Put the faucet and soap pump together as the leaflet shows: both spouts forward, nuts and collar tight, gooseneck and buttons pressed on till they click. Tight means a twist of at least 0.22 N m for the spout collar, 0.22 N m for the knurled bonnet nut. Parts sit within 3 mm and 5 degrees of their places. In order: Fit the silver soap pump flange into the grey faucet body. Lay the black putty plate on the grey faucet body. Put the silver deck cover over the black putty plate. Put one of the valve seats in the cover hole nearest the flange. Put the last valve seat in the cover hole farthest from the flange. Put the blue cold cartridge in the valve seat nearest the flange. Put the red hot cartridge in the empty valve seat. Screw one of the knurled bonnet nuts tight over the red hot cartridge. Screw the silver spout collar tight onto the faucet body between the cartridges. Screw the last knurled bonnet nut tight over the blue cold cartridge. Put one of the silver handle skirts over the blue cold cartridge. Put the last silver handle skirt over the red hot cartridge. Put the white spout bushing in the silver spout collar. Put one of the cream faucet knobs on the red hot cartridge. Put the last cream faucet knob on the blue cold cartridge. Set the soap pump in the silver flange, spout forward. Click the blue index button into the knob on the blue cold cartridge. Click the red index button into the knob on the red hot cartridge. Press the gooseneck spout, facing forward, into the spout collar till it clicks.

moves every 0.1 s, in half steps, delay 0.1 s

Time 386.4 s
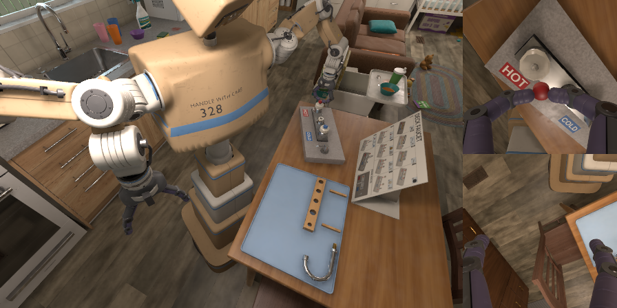C549 R453624311500600500581500558126t500426646i500574647e400546320 L617692516499600499568500426015t500517631i500486631e581578514

L498502510e500502500
hold
hold
hold
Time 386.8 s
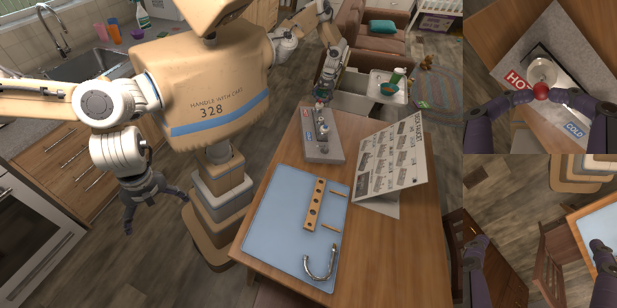C549 R452624311500600500581500558126t500426646i500574647e400546320 L617693518500600500567500426015t500517631i500486631e582579514

hold
hold
L496498497
hold
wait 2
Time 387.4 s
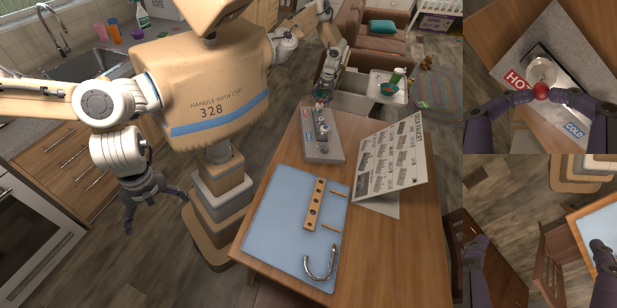C549 R453624311500600500581500558126t500426646i500574647e400546320 L617694518500600500567500426015t500517631i500486631e582579514

L504498505
L511500508499500498500
L508504507
L499504503
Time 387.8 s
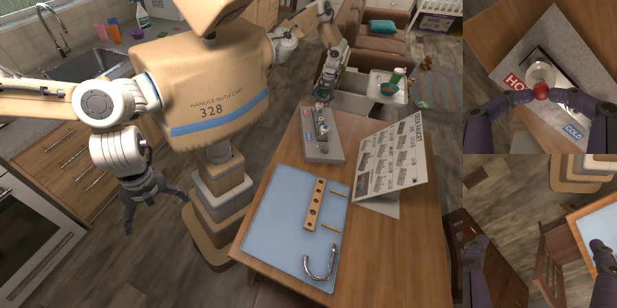C549 R453624311500600500581500558126t500426646i500574647e400546320 L619694519500600500567500426015t500517631i500486631e583580514

hold
L496498502
L498498501
hold
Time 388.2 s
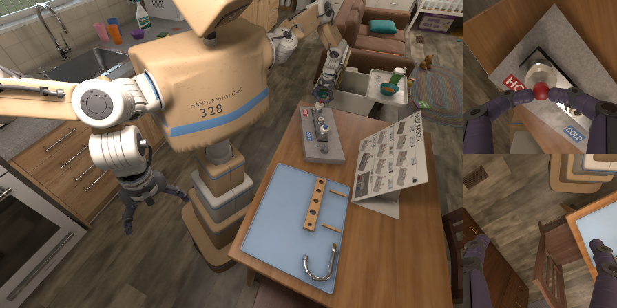C549 R452624311500600500581500558126t500426646i500574647e400546320 L619695519500600500567499426015t500517631i500486631e583581514

hold
L497500499
L498502501
L498504501
L497506499
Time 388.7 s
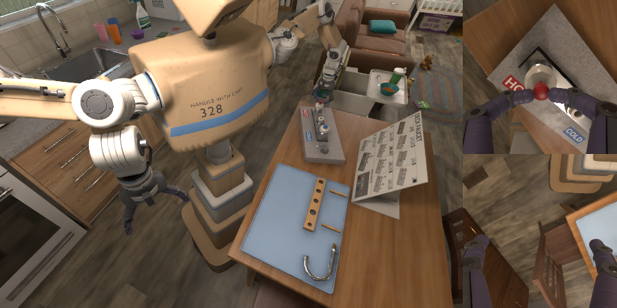C549 R453624311500600500581500558126t500426646i500574647e400546320 L619696519500600500567499426015t500517631i500486631e583581513

L496508500
L497510499
L496508497
L496510497
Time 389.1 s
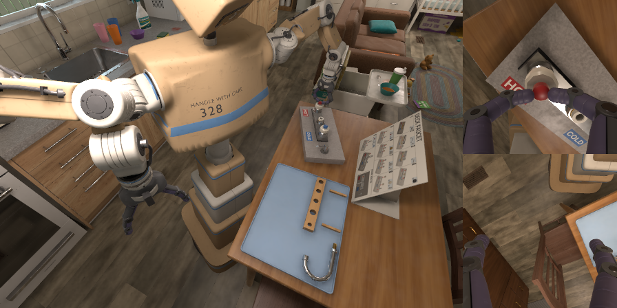C549 R452624311500600500581500558126t500426646i500574647e400546320 L619698519501600500567499426015t500517631i500486631e584582513

hold
L497496499500500500500
hold
hold
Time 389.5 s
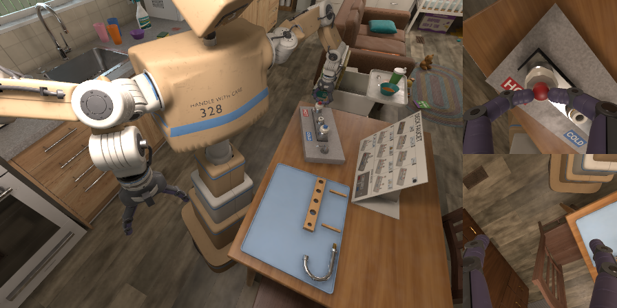C549 R453624311500600500581500558126t500426646i500574647e400546320 L619698519501600500567499426015t500517630i500486631e584583513

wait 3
L496498500t500493496i500510495
Lt500501500i500501500
Lt500502500i500498500
Lt500505500i500495500
Lt500507500i500490500
Lt500504500i500492500
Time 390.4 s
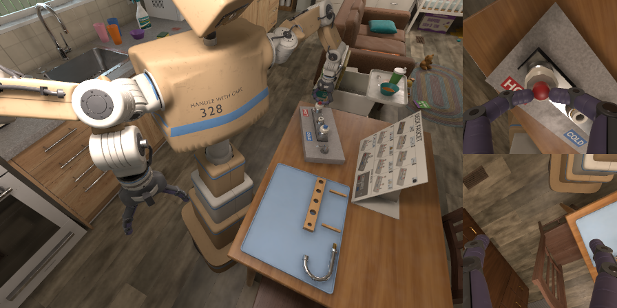C549 R453624311500600500581500558126t500426646i500574647e400546320 L619698519501600500567499426018t500519630i500484631e584582513

Li500496500
hold
hold
hold
L497474499
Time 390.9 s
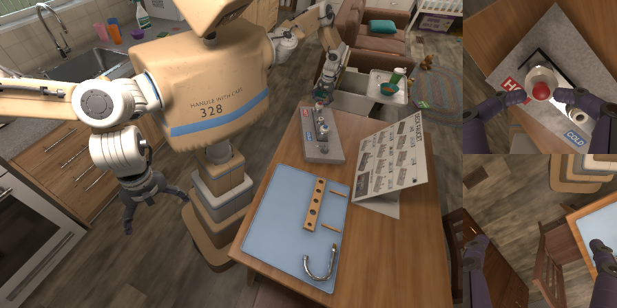C549 R453624311500600500581500558126t500426646i500574647e400546320 L619698519501600500567499426029t500523630i500477631e584582513

L498430501
L498424501
L498460501
L498488501
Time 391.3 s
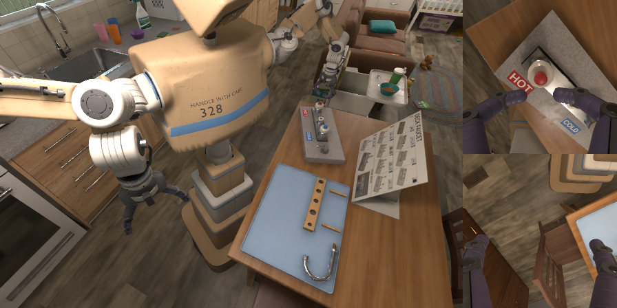C549 R452624311500600500581500558126t500426646i500574647e400546320 L619686519501600500567499426029t500523630i500477631e580576515

R498498501
hold
Lt500502502i500498502
Lt500511510i500488510
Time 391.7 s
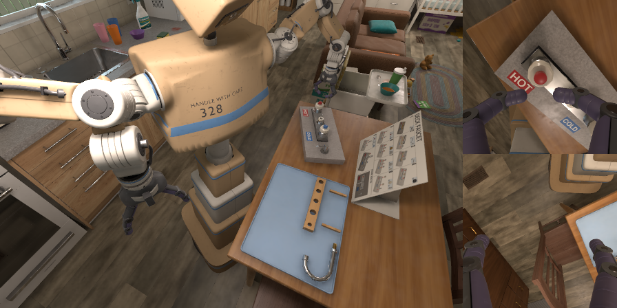C549 R453624311500600500581500558126t500426646i500574647e400546320 L619686519501600500567499426029t500523631i500477631e580575515

Lt500528516i500469516
Lt500542513i500461513
Lt500534506i500465506
Lt500522500i500477500
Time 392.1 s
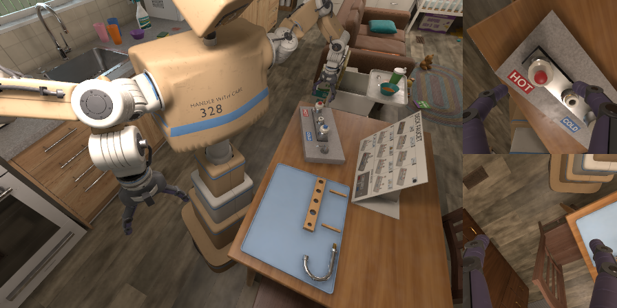C549 R452624311500600500581500558126t500426646i500574647e400546320 L619686519501600500567499426098t500558648i500444648e580575515

Lt500511499i500487499
Lt500506499
hold
B501497496
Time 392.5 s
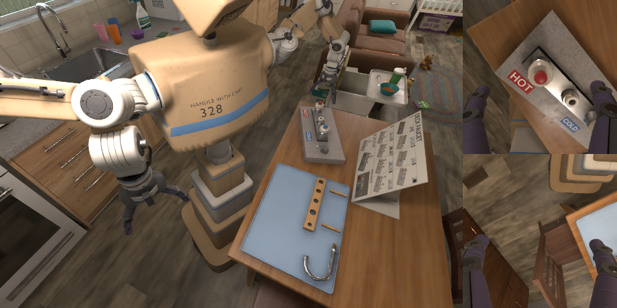C549 R452624311500600500581500558126t500426646i500574647e400546320 L619686519501600500567499426126t500575646i500426647e580575515

B502489484
L496494497 B504477469
B506466454
B507457442
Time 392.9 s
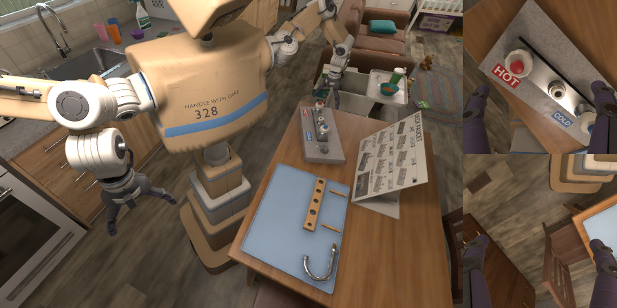C549 R441624308499600500585501553126t500426646i500574647e391546321 L621687505501600500562499422126t500575646i500426647e580575506

B508452435
B508451433
B507452435
B507457442
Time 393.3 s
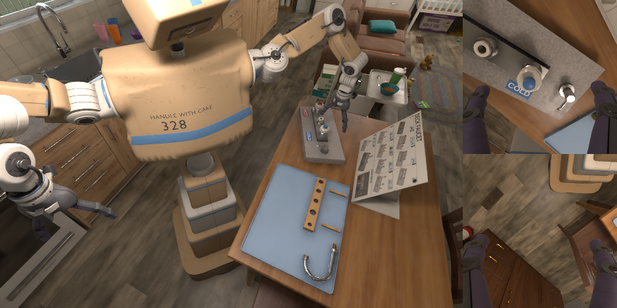C549 R403624303500600500594500535126t500426646i500574647e359546325 L618686460501600500546500411126t500575646i500426647e580575471

B506466453
B504475466
B502487483
B504494490
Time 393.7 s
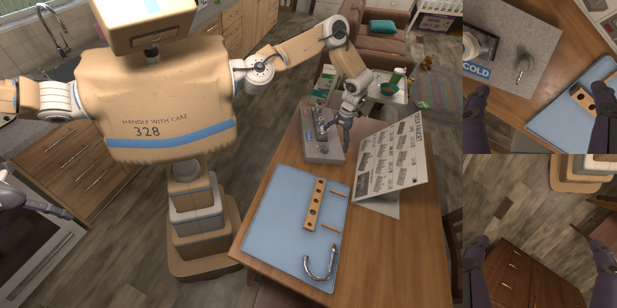C549 R378624304500600500597500523126t500426646i500574647e335546333 L612686433501600500534500406126t500575646i500426647e575575445

B509492481
B516485466
B523478453
B529473442
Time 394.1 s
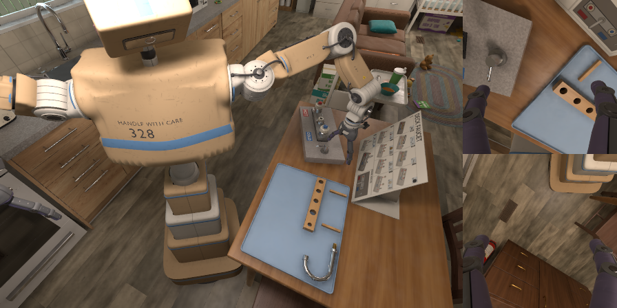C549 R369624304499600500599501515126t500426646i500574647e328546335 L612687415500600499527499404126t500575646i500426647e575575431

B532469434
B531468434
B531469436
B527474444
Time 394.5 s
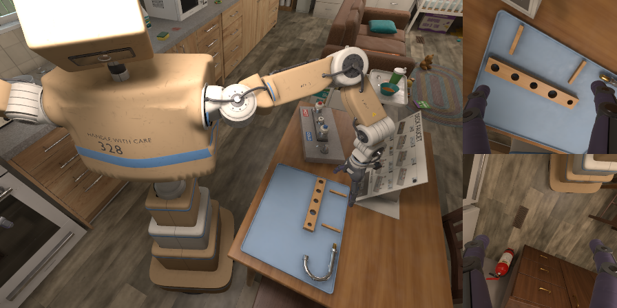C549 R340624304500600500600500495126t500426646i500574647e308546344 L601686364501600500507500400126t500575646i500426647e569575391

B521480455
B515486470
B507494487
hold
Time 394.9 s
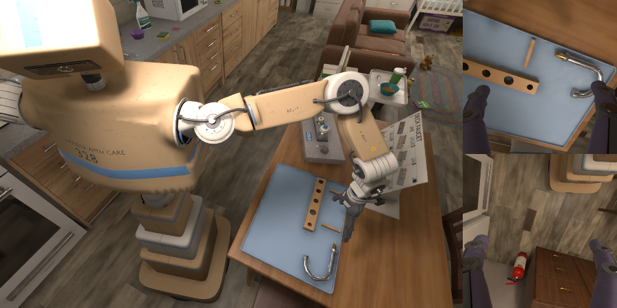C549 R324624307500600500599500483126t500426646i500574647e295546352 L590686337501600500495500400126t500575646i500426647e560575362

hold
hold
hold
hold
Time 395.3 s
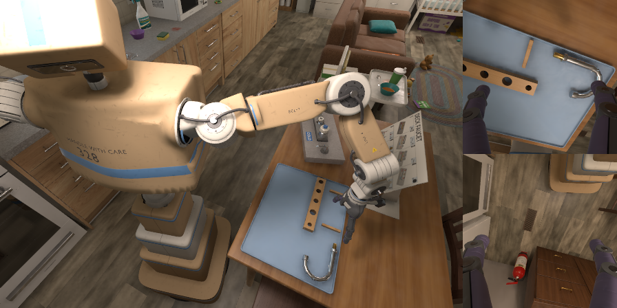C549 R325624308500600500599500483126t500426646i500574647e295546352 L591686337500600499495499400126t500575646i500426647e559575361

hold
hold
hold
hold
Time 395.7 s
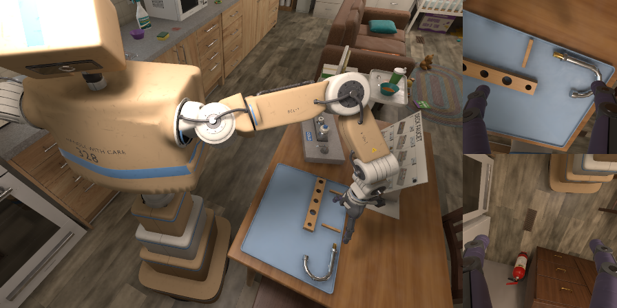C549 R325624307500600500599500483126t500426646i500574647e295546352 L590686337500600499495499400126t500575646i500426647e559575361

L500500496502472499500t500495500i500505500
L504504489504444498500t500488500i500512500
L505506487504432498500t500489500
L504506485505432497500t500490499i500510499
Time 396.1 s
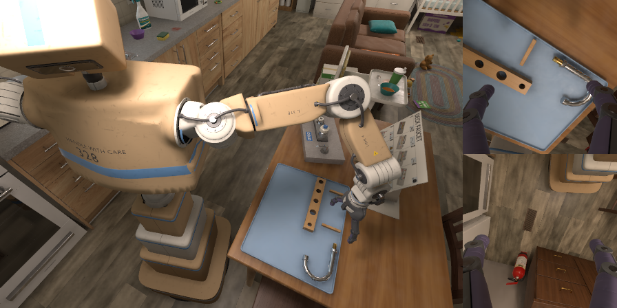C549 R325624307500600500599500483126t500426646i500574647e295546352 L591687335501600501523501403116t500566647i500434648e560577360

L504508485505434497500t500493499i500510499
L502508486505434496500t500494500i500511500
L502508486504436494500t500495500i500511500e504526489
L502508486504434494500t500494500i500512500
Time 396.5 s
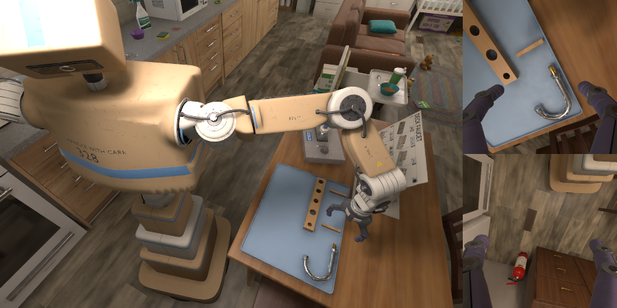C549 R325624307500600500599500483126t500426646i500574647e295546352 L592690332502600506567503426094t500557646i500447647e561581356

L502508486502434495500t500493500i500511500
L499510485502434495500t500492500i500512500
L498510483503432492500t500492500i500512500
L498510483503434492500t500492500i500512500
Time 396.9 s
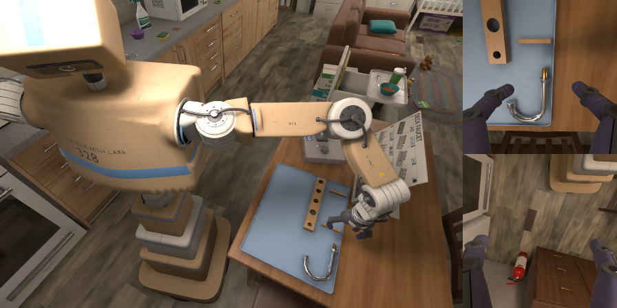C549 R325624307500600500599500483126t500426646i500574647e295546352 L593692328502600509595500468072t500548646i500460647e562586352

L498510483503434492500t500492500i500512500
L498510483502434490500t500492500i500512500
L497510484502434490500t500489500i500505500
L497510484502434490500t500488500i500506500
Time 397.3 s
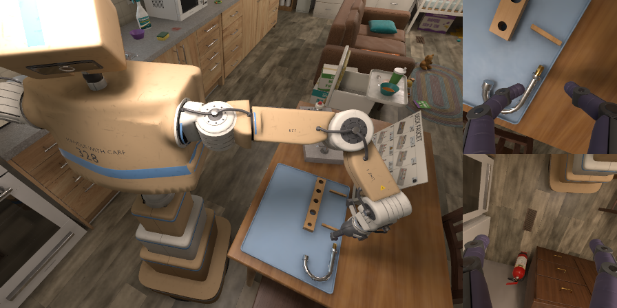C549 R325624307500600500599500483126t500426646i500574647e295546352 L593695324504599512598494518048t500538646i500474647e562589346

L496510482501434488500t500488500
L494510483501434488500t500498500i500503500
L494510483499434489500t500493498i500514496
L493510481498434487500t500495500i500501500
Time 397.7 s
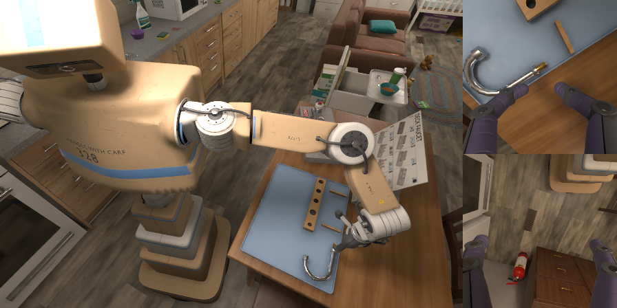C549 R325624307500600500599500483126t500426646i500574647e295546352 L592698320505599515576486563033t500528646i500478647e561592339

L492510484500436487500t500492498i500510497
L491512482500434487500t500498501i500494502
L491512482498434487500i500495501
L489512483498436487500
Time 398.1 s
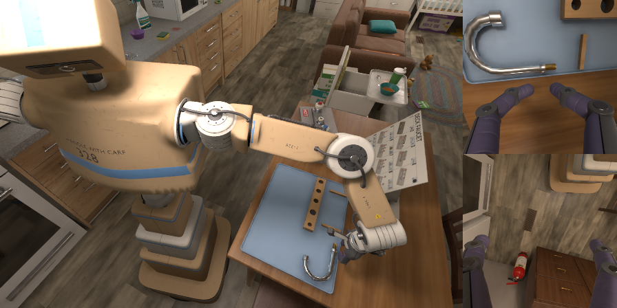C549 R325624307500600500599500483126t500426646i500574647e295546352 L591702315506598518535481592021t500521645i500483646e560594333

L489512483498436487500
L489512483498434486500
L489510483499434485500
L487512482499436485500
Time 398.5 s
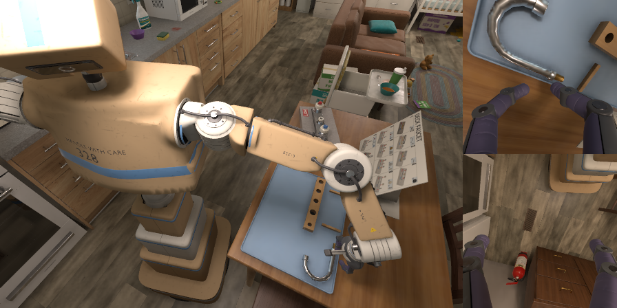C549 R325624307500600500599500483126t500426646i500574647e295546352 L589705311506598520485481597027t500522646i500479646e558596326

L487512482497436484500
L487512482497436484500
L485512483497436484500
L483514484497436484500
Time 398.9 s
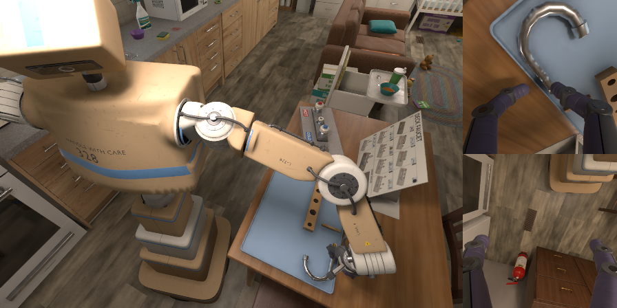C549 R325624307500600500599500483126t500426646i500574647e295546352 L586708306507597522439487578027t500522646i500479646e555600321

L486514485496436482500
L487512486497442484500
L489506492497464490500
L495500498
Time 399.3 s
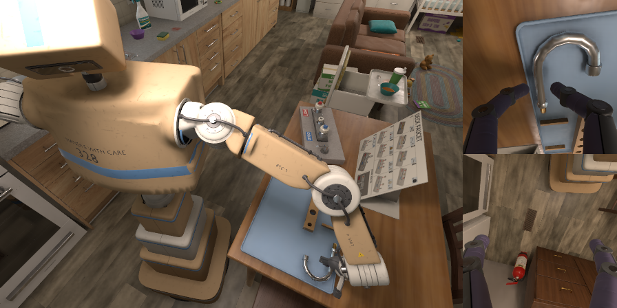C549 R325624307500600500599500483126t500426646i500574647e295546352 L583712303508597524410497544027t500522646i500479646e552605317

hold
hold
hold
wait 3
L503512510
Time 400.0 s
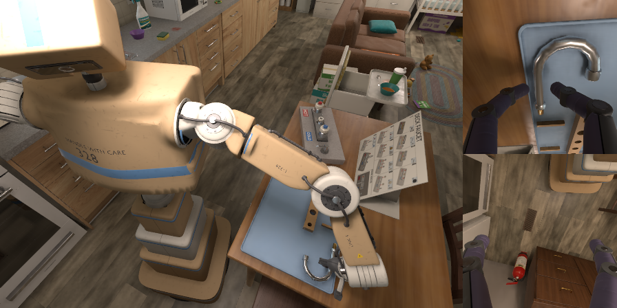C549 R325624307500600500599500483126t500426646i500574647e295546352 L583712303509597524410498543027t500522646i500479646e552605317

L508528516502498499500
L505532511
L500526504
L492514506t500495499i500507498
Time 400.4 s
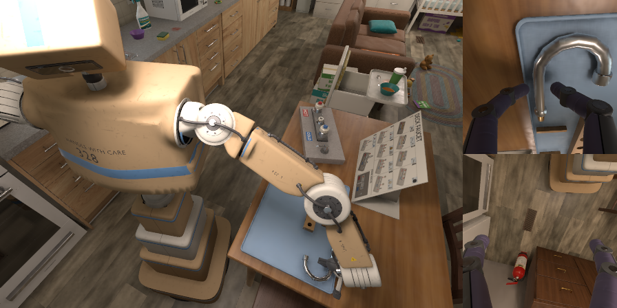C549 R325624307500600500599500483126t500426646i500574647e295546352 L584718305508597525409497542027t500522646i500479646e549610315

L486502507t500497500i500503500
L483496511t500492498i500511497
L483498511t500491496i500514495
L489504505t500492497i500512496
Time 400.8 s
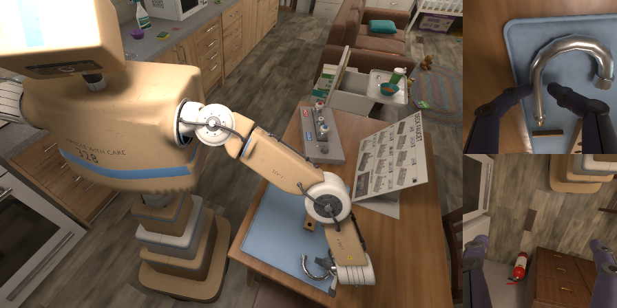C549 R325624307500600500599500483126t500426646i500574647e295546352 L582720306509597525409498542014t500516645i500485645e550610316

L495512503t500505502i500494503
Li500490504
L496506502t500503502i500499502
Lt500496499i500507498
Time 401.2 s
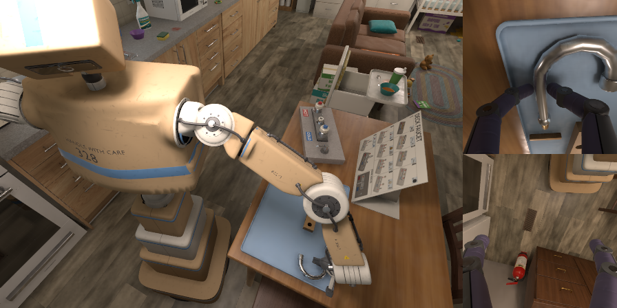C549 R325624307500600500599500483126t500426646i500574647e295546352 L581722306509597525409498542018t500518646i500483646e550611316

Lt500494498i500510497
Lt500493498i500510497
Lt500493498i500511496
Lt500492497i500512495
Lt500491497i500514495
Lt500490496i500515494
Lt500489496i500516493
L499494503t500488495i500517492
L499482503i500518492
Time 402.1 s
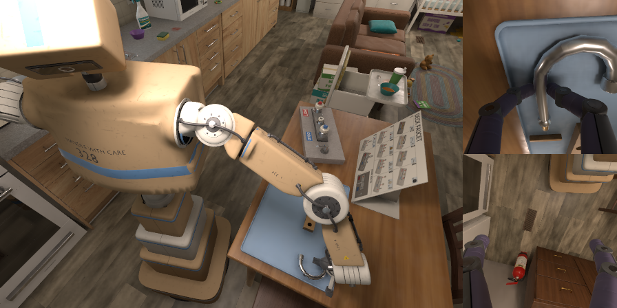C549 R325624307500600500599500483126t500426646i500574647e295546352 L581722306509597524409498542012t500515645i500487646e549612316

L498470501
L496464502
L497460504
L499442503t500486494i500519491
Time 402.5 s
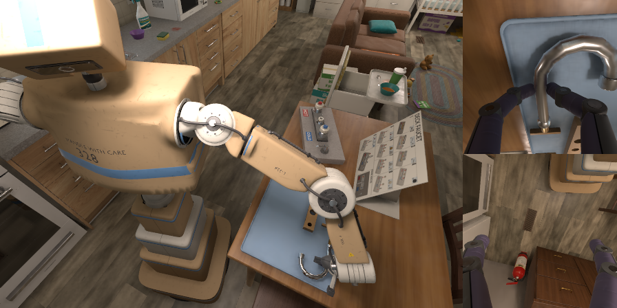C549 R325624307500600500599500483126t500426646i500574647e295546352 L581717306509597524409498542011t500515645i500487646e552607318

L499422503t500483493i500523489
L497412504t500482492i500525488
L497412504t500481491i500526487
L498412501t500481491i500527486
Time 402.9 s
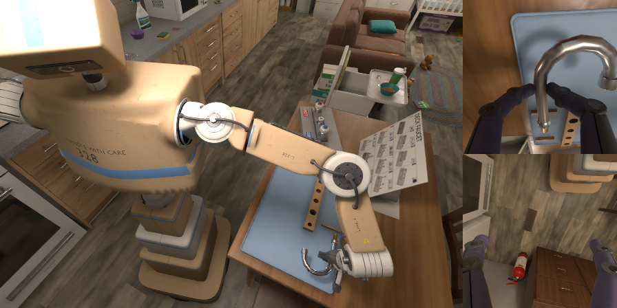C549 R325624307500600500599500483126t500426646i500574647e295546352 L581702306509597524409498542011t500515645i500487646e557597325

L498418501t500480490i500528485
L499448503t500479490
L499480503t500478489i500530483
Li500531483
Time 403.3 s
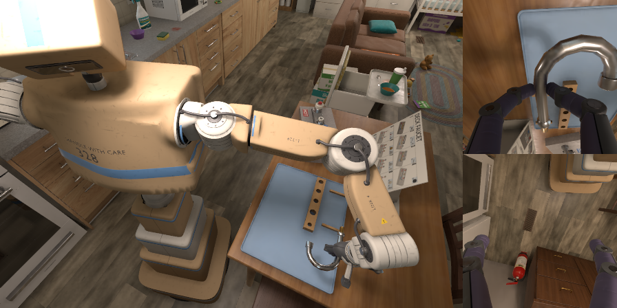C549 R325624307500600500599500483126t500426646i500574647e295546352 L581687306509597524409498542010t500515645i500488645e560591332

Lt500477488i500532482
L497496504t500476488i500533481
hold
Lt500475486i500534479 B498501502
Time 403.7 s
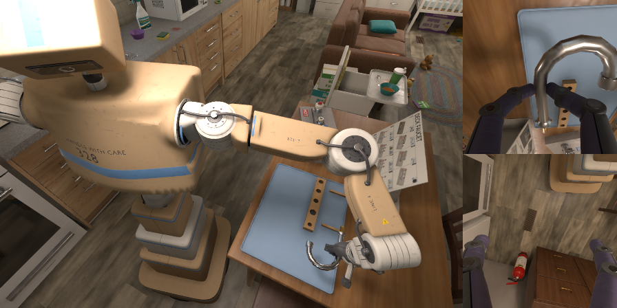C549 R325624307500600500599500483126t500426646i500574647e295546352 L581687306509597524409498542010t500515645i500488645e560591331

Lt500474486i500535478 B493505509
Lt500474485i500536477 B485510518
B478514527
B471519535
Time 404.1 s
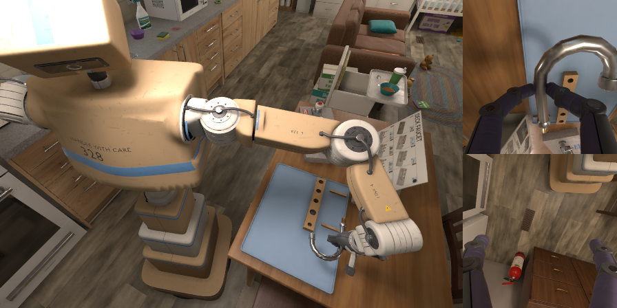C549 R331624307500600500599500487126t500426646i500574647e298546351 L586687316508596525408498538010t500514645i500488645e563591339

B464523544
B459525549
B454528554
B453529556
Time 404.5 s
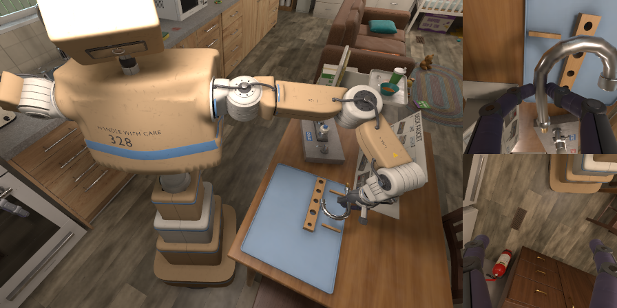C549 R352624311500600500600500501126t500426646i500574647e312546350 L605687355504597526403498525010t500514645i500488645e577591371

B450531559
B451530559
B453529557
B456527553
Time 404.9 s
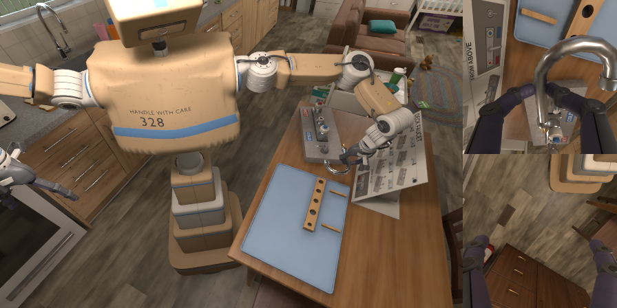C549 R379624319500600500598500519126t500426646i500574647e333546350 L620687407500597526400498508010t500514645i500488645e590591417

B460525547
B465522541
B472518534
B479513525
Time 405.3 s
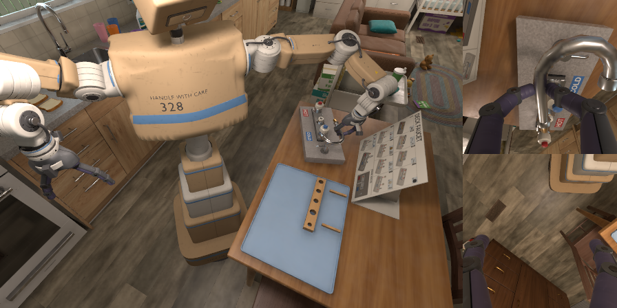C549 R398624329500600500595500532126t500426646i500574647e349546353 L624687449496597526400498494010t500514645i500488645e594591457

B488508515
hold
B498505505
B496511511
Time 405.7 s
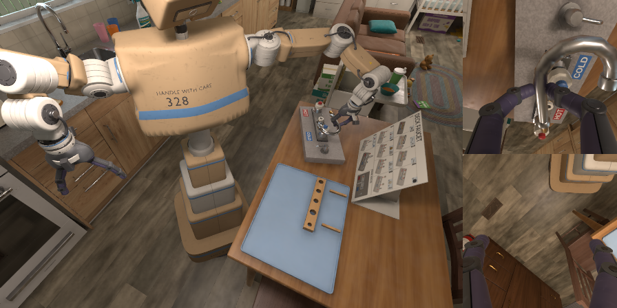C549 R404624332500600500593500536126t500426646i500574647e355546355 L625687461495597525401498490010t500514645i500488645e594591471

B494518519
B492526527
B489533534
B487537539
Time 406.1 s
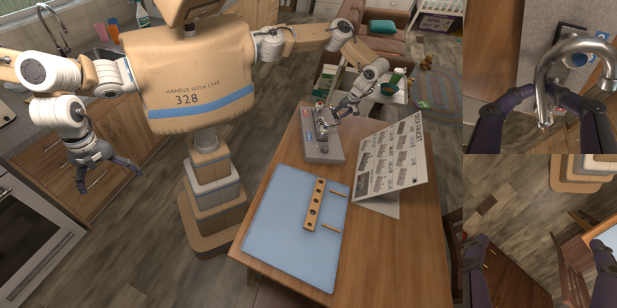C549 R418624335500600500591500542126t500426646i500574647e366546355 L630686479494597525401498483010t500514645i500488645e598591485

B485542544
B483547550
B483549552
B482550553
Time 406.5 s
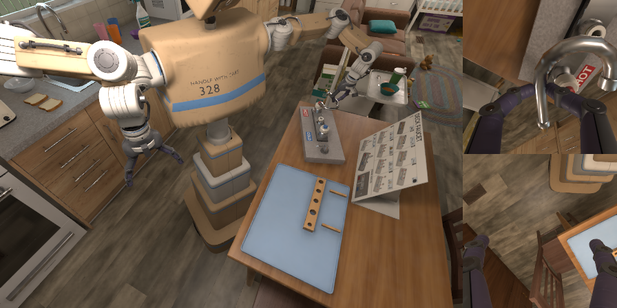C549 R447624344500600500584500554126t500426646i500574647e391546356 L637687516490597524405498469010t500514645i500488645e603591516

L498498501 B481550553
B482550552
B484546548
B484544546
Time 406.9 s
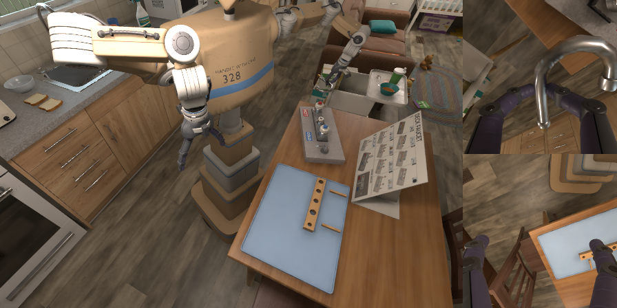C549 R478624360500600500574500567126t500426646i500574647e421546362 L638687560486597522411498455010t500514645i500488645e605591554

B486539540
B488533535
B491526528
B494520520
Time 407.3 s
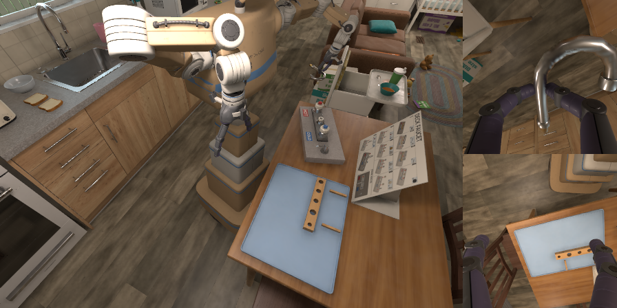C549 R499624374500600500566500575126t500426646i500574647e443546370 L634687592484597520417498445010t500514645i500488645e602591584

B496512512
hold
hold
hold
